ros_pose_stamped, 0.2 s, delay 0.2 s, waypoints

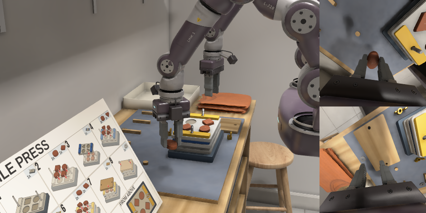R 397 -238 133, 0 0 -100, 30 95 0, 38. L 439 175 98, 1 1 -100, -81 -58 -1, 31. Base. Camera 151 1191 548, 29 -91 -31, -95 -30 -1
right_pose: {position: {x: 0.3975, y: -0.2377, z: 0.1334}, orientation: {x: -0.150, y: -0.989, z: 0.001, w: 0.001}}
right_gripper: {position: 0.0380}
left_pose: {position: {x: 0.4387, y: 0.1751, z: 0.0977}, orientation: {x: -0.889, y: 0.457, z: -0.001, w: 0.006}}
left_gripper: {position: 0.0311}
base: {forward: 0.0000, left: 0.0000, turn_left: 0.000}

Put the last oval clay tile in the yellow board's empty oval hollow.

right_pose: {position: {x: 0.3975, y: -0.2502, z: 0.1326}, orientation: {x: -0.151, y: -0.988, z: 0.003, w: 0.001}}
left_pose: {position: {x: 0.4329, y: 0.0398, z: 0.1379}, orientation: {x: -0.766, y: 0.643, z: 0.002, w: 0.005}}
left_gripper: {position: 0.0271}
base: {forward: -0.0002, left: -0.0001, turn_left: 0.000}
